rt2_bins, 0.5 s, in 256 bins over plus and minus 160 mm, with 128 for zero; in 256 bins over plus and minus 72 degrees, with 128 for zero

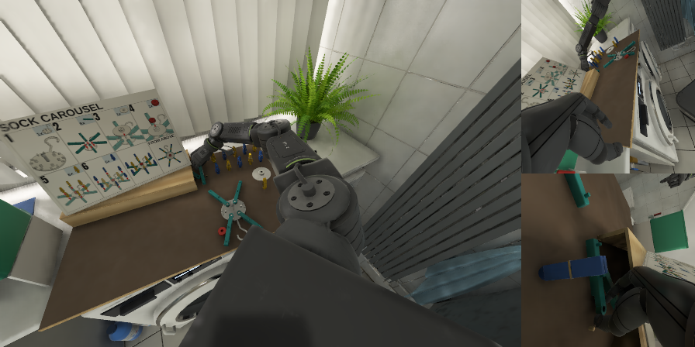R 597 -449 31, 50 -8 -86, 17 99 0, 10, tips 13 23 104, 13 56 105, 6 36 63, -8 34 55, -18 33 50. L 524 218 204, 0 -1 -100, -1 100 -1, 14, tips 12 -21 104, 12 -58 105, 6 -36 62, -8 -34 55, -18 -33 50. Base. Head -63 47. Camera 92 -72 583, 31 -61 -73, -89 -46 0

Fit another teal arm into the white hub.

0 128 128 127 128 128 128 255 128 131 128 128 123 128 128 128 128 128 128 128 128 128 128 128 128 128 128 128 128 213 128 128 128 128 128 128 128 128 128 128 128 128 128 128 128 128 128 128 128 128
